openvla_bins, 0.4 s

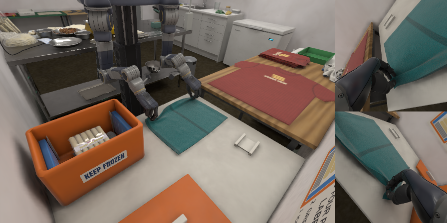R -91 27 869, -10 83 55, 84 36 -40, 3, tips 16 39 123, 25 54 125, 7 60 126, -10 41 60, -21 39 55. L 158 -95 1042, 10 66 74, -76 -43 49, 6, tips 15 -38 123, 24 -59 126, 6 -58 125, -10 -41 60, -21 -39 55. Base. Camera 597, 5 -78 -62

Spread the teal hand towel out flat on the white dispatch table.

135 120 110 130 138 132 143 128 110 128 124 149 125 128 152 127 128 128 130 128 128 128 135 121 113 122 129 133 117 128 145 129 128 113 128 128 112 128 128 127 130 128 127 130 128 128 128
